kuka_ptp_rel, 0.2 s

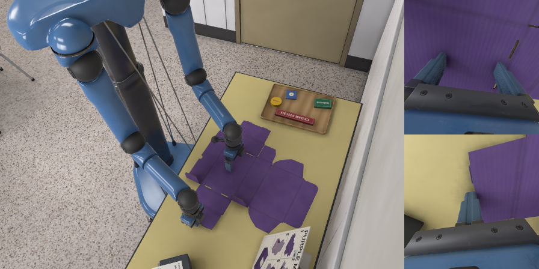R joints 5 13 74 -1 -86 -16, 506 -255 782, 0 -1 -100, -19 98 -1, 0. L joints -20 5 82 0 -88 31, 439 85 775, 0 0 -100, -19 98 0, 94. Torso joints 742. Base. Camera 1017 -550 2189, -45 37 -81, 74 67 -11

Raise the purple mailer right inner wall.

R: PTP_REL {A1 -0.60, A2 -0.61, A3 3.57, A4 0.00, A5 -2.95, A6 0.60}
R: GRIP(0.1)
L: GRIP(94.0)
